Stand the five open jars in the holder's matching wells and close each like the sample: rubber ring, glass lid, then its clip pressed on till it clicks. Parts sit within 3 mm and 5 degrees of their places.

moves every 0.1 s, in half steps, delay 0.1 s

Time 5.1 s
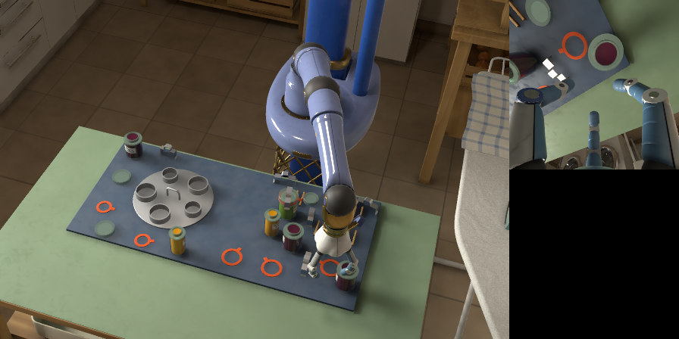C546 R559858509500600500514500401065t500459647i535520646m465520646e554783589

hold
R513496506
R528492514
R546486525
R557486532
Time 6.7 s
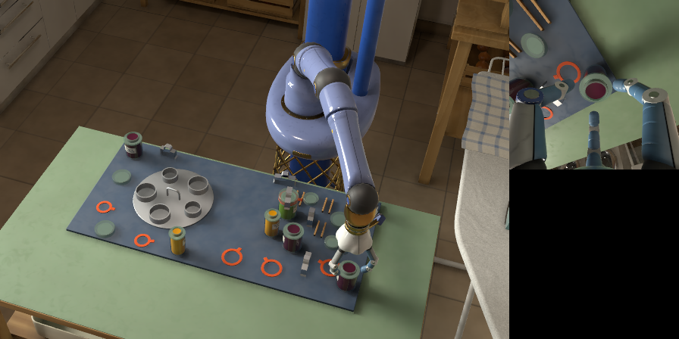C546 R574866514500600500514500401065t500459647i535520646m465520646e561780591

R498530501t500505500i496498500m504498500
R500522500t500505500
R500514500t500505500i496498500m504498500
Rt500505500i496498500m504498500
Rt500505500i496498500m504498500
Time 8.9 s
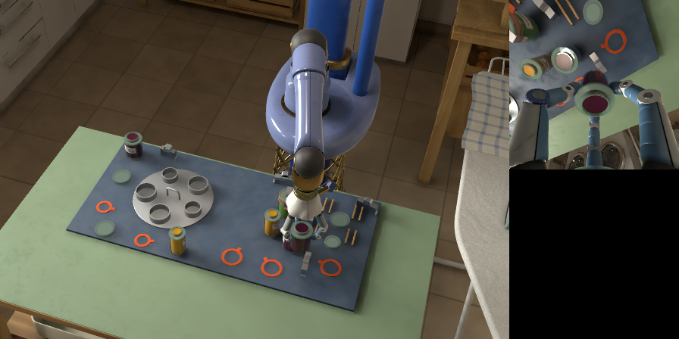C546 R536847531500600500514500401047t500469646i528517646m473516646e542757607

R404500540
R404504540
R404506540
R404506540
R404506540
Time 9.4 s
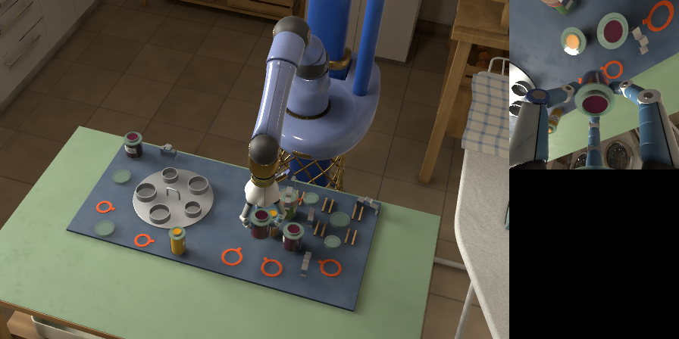C546 R513849541500600500514500401047t500469646i528517646m473516646e533754613

R403508538
R404510540
R406510539
R406510539
R404512540
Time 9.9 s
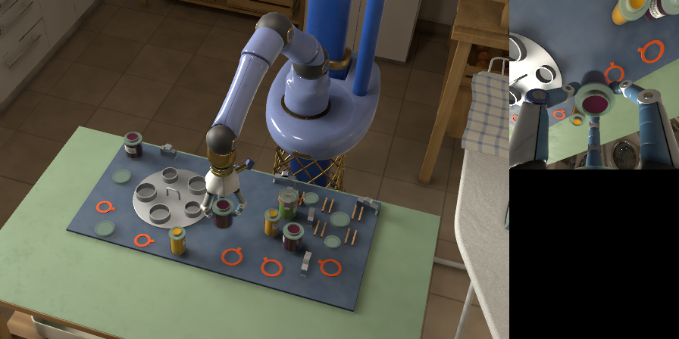C546 R485852553500600500514500401047t500469646i528517646m473516646e520755618

R404512540
R404512540
R406512540
R406512539
R406514540
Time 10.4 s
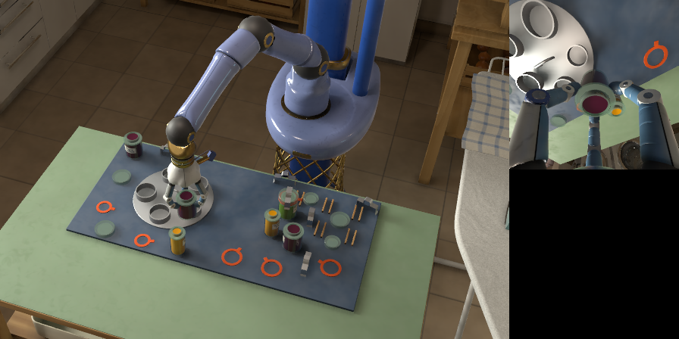C546 R462855563500600500514500401047t500469646i528517646m473516646e510760620

R415516536
R428516530
R450516521
R470516512
R487508504
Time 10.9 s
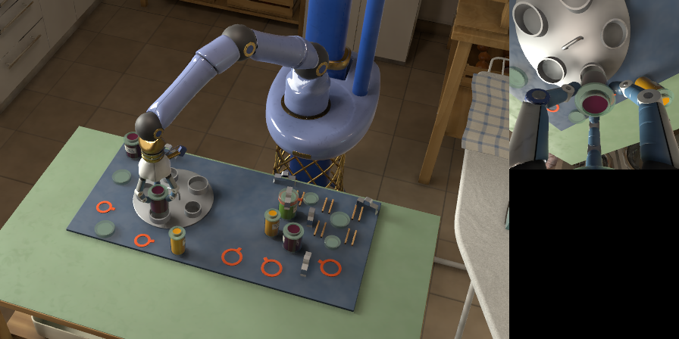C546 R443861571500600500514500401047t500469646i528517646m473516646e499769623

hold
R501498502
hold
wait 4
R502498499
hold
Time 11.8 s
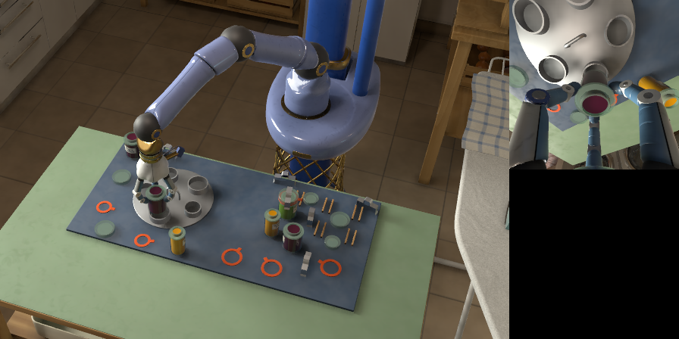C546 R443861571500600500514500401047t500469646i528517646m473516646e499769623

hold
hold
R504506501
R507514502
R505516503
R501516502
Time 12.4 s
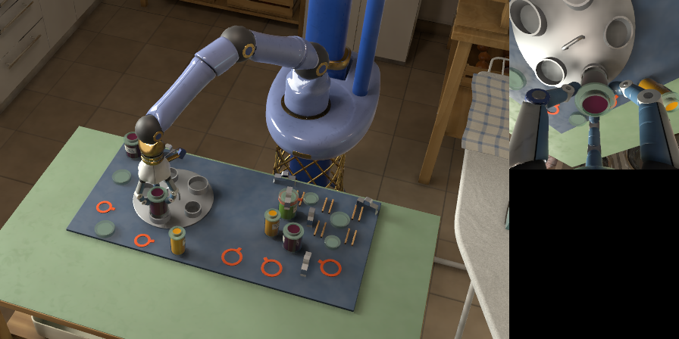C546 R444863571500600500514500401047t500469646i528517646m473516646e499769622

R500520500
R500524500
R500522500t500521492i474482487m526486487
R500518500
R500510500
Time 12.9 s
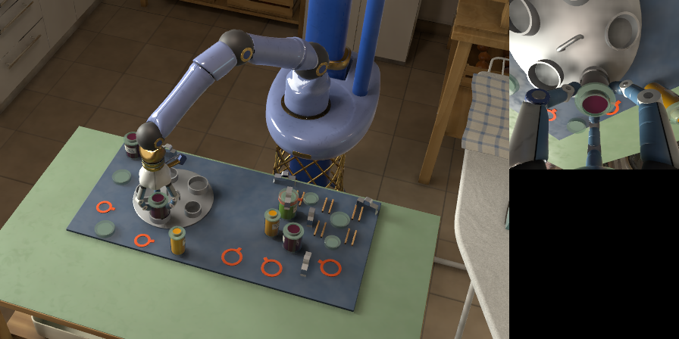C546 R444870571500600500514500401047t500469646i529517646m474516646e497772621

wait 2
R500502500t500516494i479487491m519489491
Rt500505499i493495498m507496498
Rt500499500i501500500m499500500
Rt500499500i501501500m499501500
Rt500499500i501501500m499501500
Rt500498500i501501500m499501500
Rt500494500i504502500m495503500
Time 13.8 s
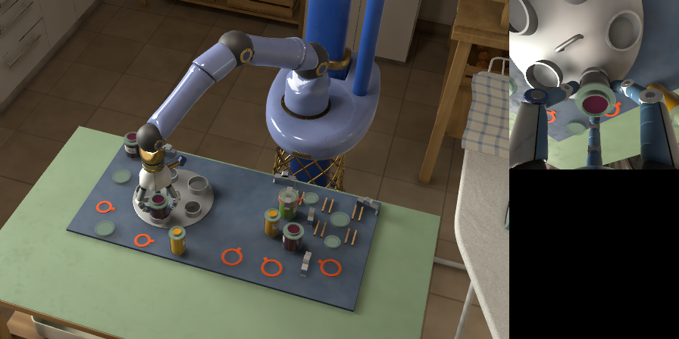C546 R443870571500600500514500401053t500466646i531518646m472518646e497772621

Rt500492500i506503500m493503500
Rt500494500i504502500
hold
hold
hold
R500484500
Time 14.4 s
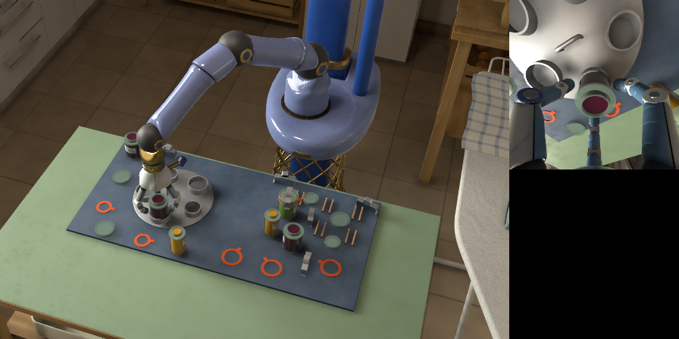C546 R443870571500600500514500401066t500459646i536520646m465521646e497772621

R502466499t500503500i498499500m502499500
R504448494t500505500i496498500m503498500
R511438484
R525444454t500504500i496498500m504498500
R539460426t500505499i494496499m506496499
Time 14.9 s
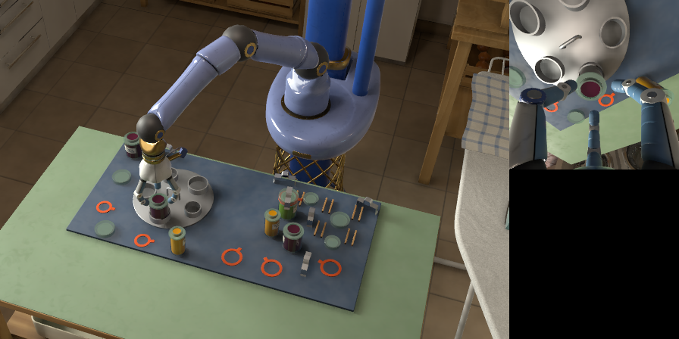C546 R446857567500600500514500401058t500464647i532518646m468519646e501768621

R546478411t500501500i499499500m501499500
R549490412t500504499i495497499m504497499
R545500420t500499501i501501501m499501501
R538508431
R524516452m498501501
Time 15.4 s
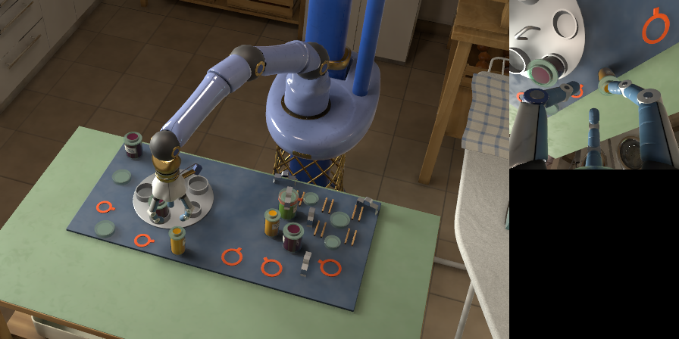C546 R457855546500600501514501401051t500466646i529516646m471517646e505776611

R513520475t500499500
R506514492
hold
R500500500
hold
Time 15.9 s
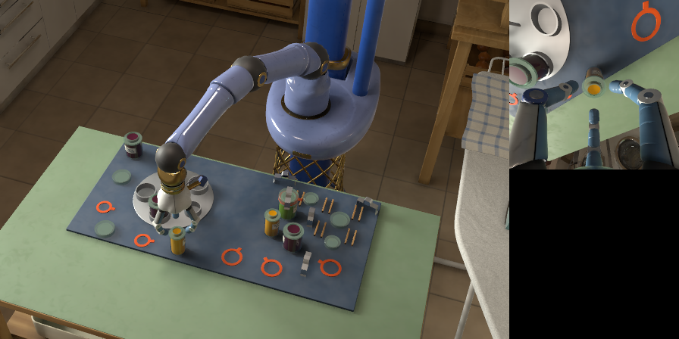C546 R459858541500600500514500401053t500465647i530517647m470517647e506781606

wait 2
R498512501
R498528501
R498536501
R497536499t500503500i497498500m502499500
R500530500t500505500i495497500m504498500
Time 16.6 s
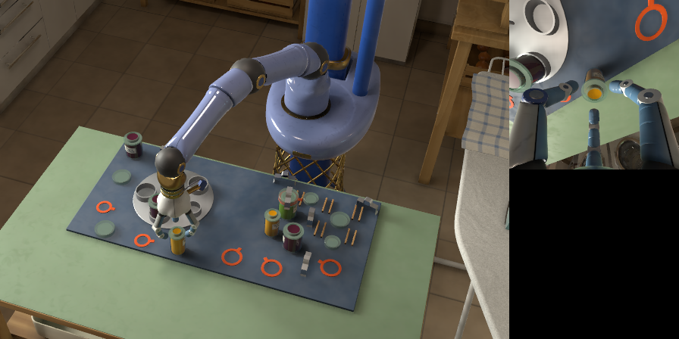C546 R459864541500600500514500401053t500465647i530517647m470517647e505784605

R500522500t500505500
R500512500t500505500i495497500m504498500
R500506500t500505500i495497500m504498500
R500502500t500505500i499500500m504498500
Rt500501500m504498500
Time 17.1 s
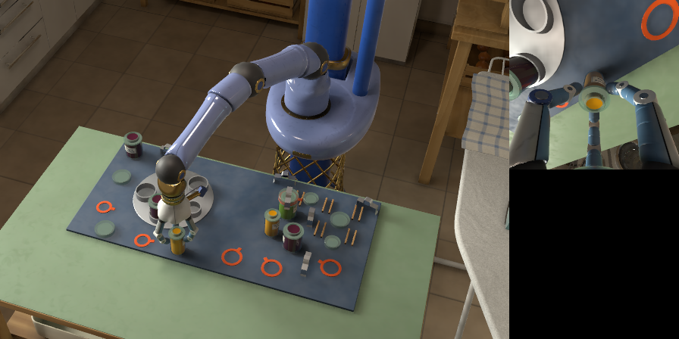C546 R459868541500600500514500401041t500472647i525514647m475515647e505786605

Rm504497500
Rt500505499i494496498m504497499
R500498500t500513496i485491494m512493495
R501488502t500518493i478487490m518489491
R503474508m519489490
R507466529t500517492i479486489m520489489
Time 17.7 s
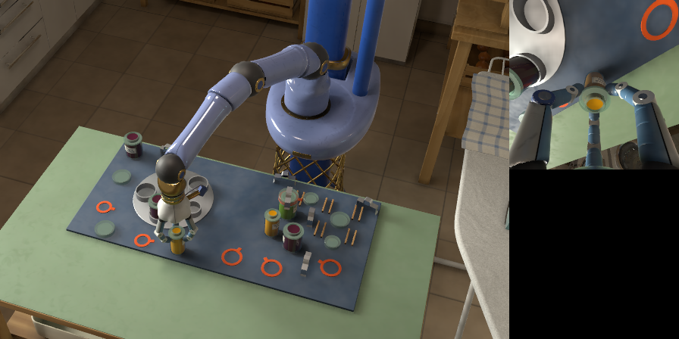C546 R459866542500600500514500401036t500475647i523514647m478513646e505783606

R511462551t500518492i478486488m521488489
R516464573t500520491i476484486m523487487
R519468584t500521490i473483484m525485485
R519472591
R519476591
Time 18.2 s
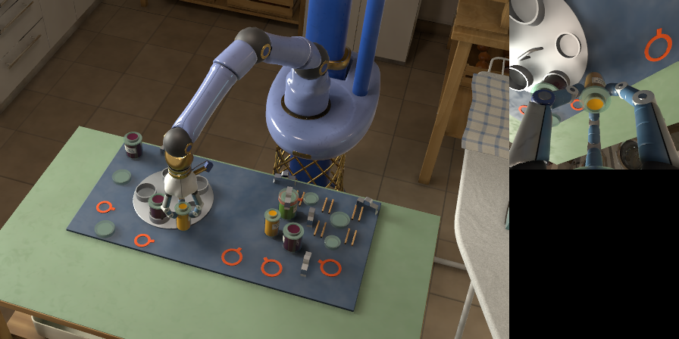C546 R463858561499600499514499401035t500475646i523514647m478513646e510761619

R519486582
R517496570
R509508547
R506514525
R503510508
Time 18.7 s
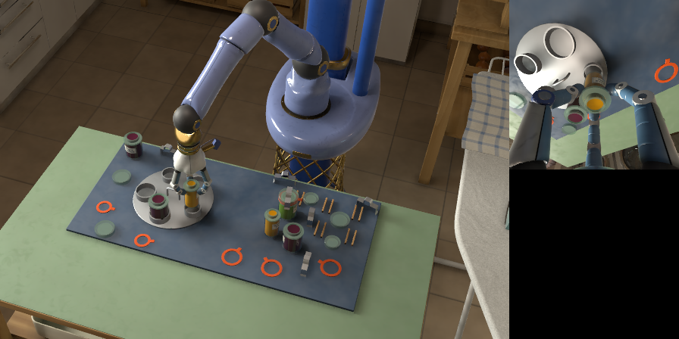C546 R467858576500600500514500401035t500475646i523514647m478513646e513752628

R501504502
hold
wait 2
R498504501499500498500
R494512502501500496500
R496516501
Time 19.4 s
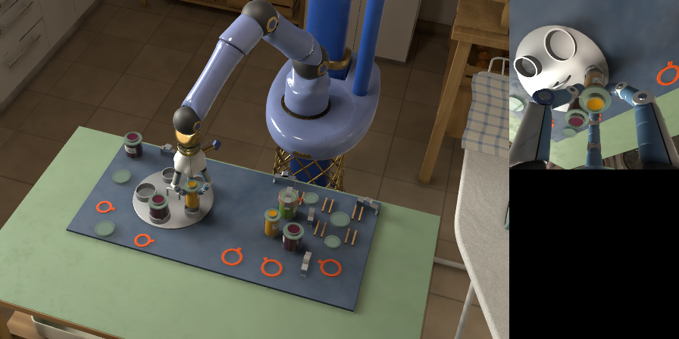C546 R467860577501600500514500401035t500475646i523514647m478513646e511753628

R500518500499500498500i474482484m525486486
R500520500
R500524500
R500524500
R500518500
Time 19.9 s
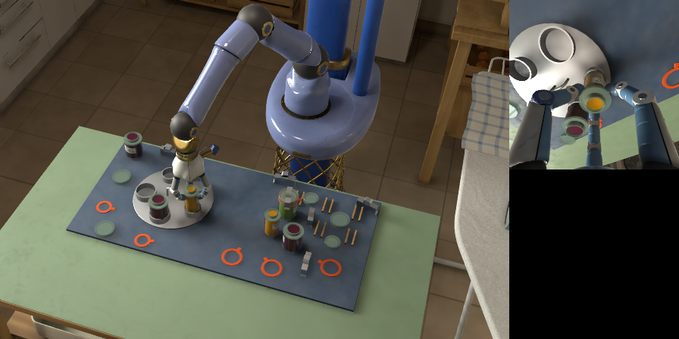C546 R467866577502600500514500401035t500475646i523514647m479513646e509756626

R500510500
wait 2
Rt500511496i486491494m513493494
Rt500499500i499500500m501500500
Ri501500500m499500500
Rt500499500i501500500m499500500
R501504502t500498500i501501500m498501500
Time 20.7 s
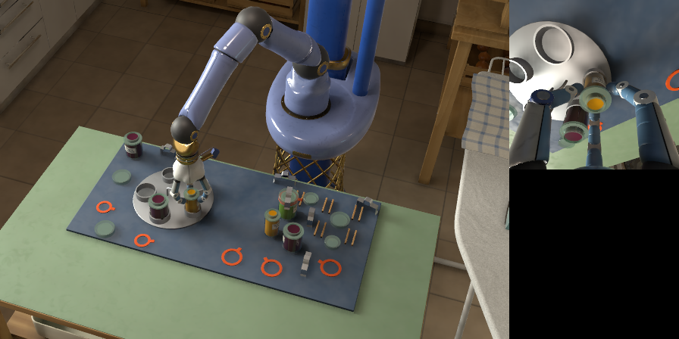C546 R467867576502600500514500401039t500473647i525515647m477514646e509757626

Rt500498500i502501500m498501500
Rt500492500i506503500m493504500
hold
Ri503501499m495502500
hold
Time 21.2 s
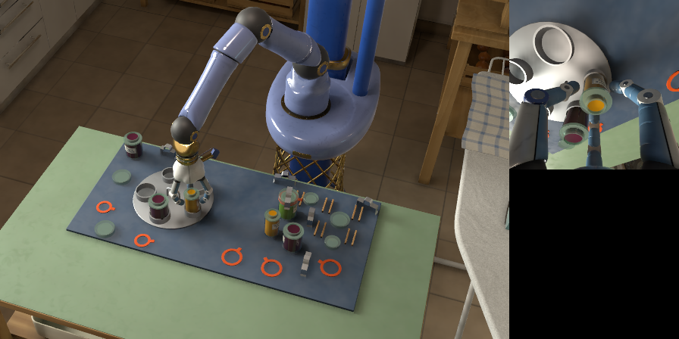C546 R467868577502600500514500401054t500465647i531517647m470518646e509757626

hold
hold
R500484500
R502468499t500497500i503502500m497502500
R511454496t500494500i505503500m495503500
R526446489
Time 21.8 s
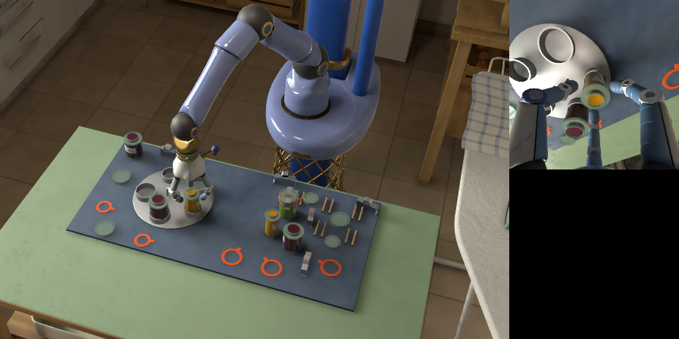C546 R468862576502600500514499401059t500462647i532519646m468519646e511754627

R556456477
R582474467
R593486463501500502500
R595490462
R596492464
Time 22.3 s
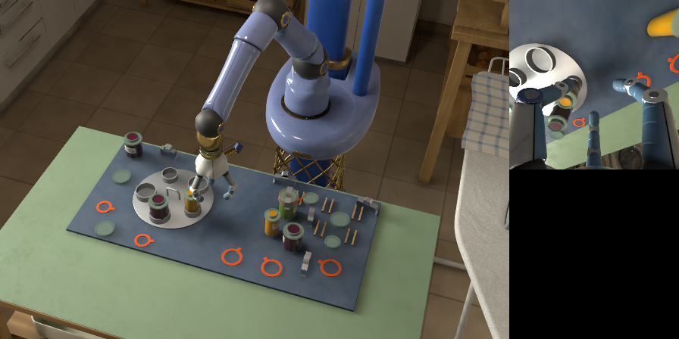C546 R485855569501600500514500401065t500459647i535520646m465520646e520749627

R596494464
R595496462
R595498462
R595500462
R596500464500500500500
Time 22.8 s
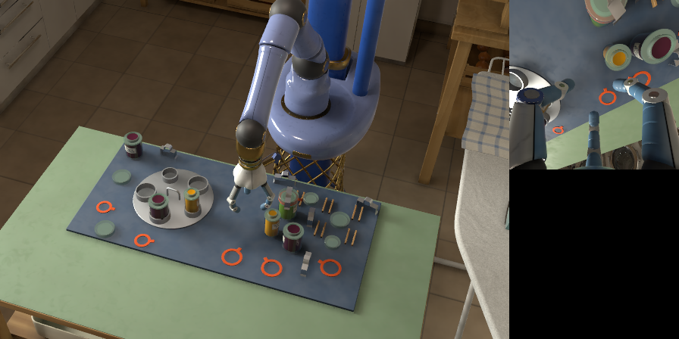C546 R511854558501600500513500401065t500459647i535520646m465520646e531747623

R596504464
R593508463
R582514467500500500500
R567520474
R543526484
